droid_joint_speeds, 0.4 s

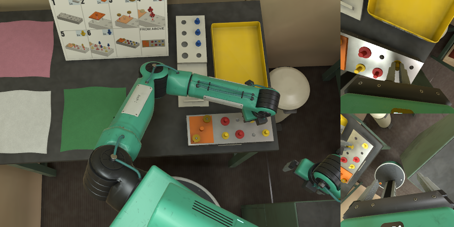R joints 76 56 -78 136 -95 96 -101, 398 -216 1094, 0 0 -100, 0 -100 0, 110. L joints 56 17 -75 94 58 -96 120, 534 6 921, 0 0 -100, 75 -66 0, 12. Torso joints 758. Base. Camera 88 72 2221, 21 15 -97, 57 -82 0

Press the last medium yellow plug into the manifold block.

[0.00, 0.00, 0.00, 0.00, 0.00, 0.00, 0.00, 0.00, -0.01, 0.01, -0.01, 0.00, -0.01, 0.01, 0.00, 1.00, 0.000, 0.000, 0.000, 0.000]
